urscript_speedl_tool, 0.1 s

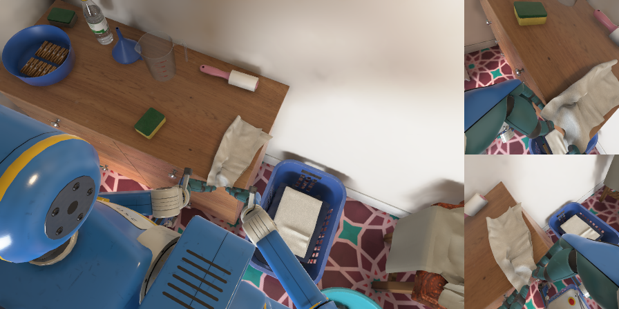R 16 947 256, -72 47 51, 65 70 29, 0, tips 15 39 126, 16 53 126, 6 45 63. L -57 973 275, 80 58 15, 57 -67 -48, 15, tips 15 -26 124, 15 -68 125, 6 -43 74. Base. Camera 1791, 2 93 37, 100 -2 0

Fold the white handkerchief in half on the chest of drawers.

speedl(in_tool([0.000, 0.000, 0.000, 0.00, 0.00, 0.00]), a=5) # right
rq_move(255) # right
set_thumb([0.000, 0.000, 0.000]) # right
set_index([0.000, 0.000, 0.000]) # right
set_middle([0.000, 0.000, 0.000]) # right
speedl(in_tool([0.000, 0.000, 0.000, 0.00, 0.00, 0.00]), a=5) # left
rq_move(232) # left
set_thumb([-0.001, -0.025, 0.000]) # left
set_index([0.000, 0.025, 0.000]) # left
set_middle([0.000, 0.000, 0.000]) # left
set_base([0.000, 0.000, 0.00])
